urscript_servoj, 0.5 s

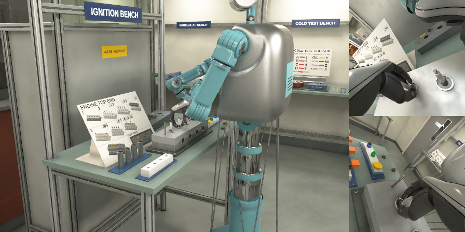R joints 67 10 -96 68 91 -103 -146, 364 -105 106, 0 0 -100, -88 -47 0, 22, tips 15 28 124, 24 66 125, 7 65 125. L joints 24 13 -64 108 -13 -105 85, 365 60 106, 0 0 -100, -90 -44 0, 21, tips 15 -29 125, 24 -65 125, 6 -65 126. Torso joints 450. Base. Camera -393 1513 572, 46 -85 -25, -88 -48 0
servoj([1.1707, 0.1679, -1.6797, 1.1830, 1.5823, -1.7907, -2.5508]) # right
rq_move(196) # right
set_thumb([0.015, 0.028, 0.124]) # right
set_index([0.024, 0.066, 0.125]) # right
set_middle([0.007, 0.065, 0.125]) # right
servoj([0.4112, 0.2201, -1.1226, 1.8850, -0.2279, -1.8314, 1.4828]) # left
rq_move(199) # left
set_thumb([0.015, -0.029, 0.125]) # left
set_index([0.024, -0.065, 0.125]) # left
set_middle([0.006, -0.065, 0.126]) # left
set_torso([0.450])
set_base([0.000, 0.000, 0.0000])

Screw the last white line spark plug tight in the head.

rq_move(240) # right
set_thumb([0.015, 0.037, 0.124]) # right
set_index([0.024, 0.059, 0.125]) # right
set_middle([0.007, 0.055, 0.125]) # right
rq_move(242) # left
set_thumb([0.015, -0.034, 0.124]) # left
set_index([0.024, -0.054, 0.125]) # left
set_middle([0.006, -0.056, 0.125]) # left
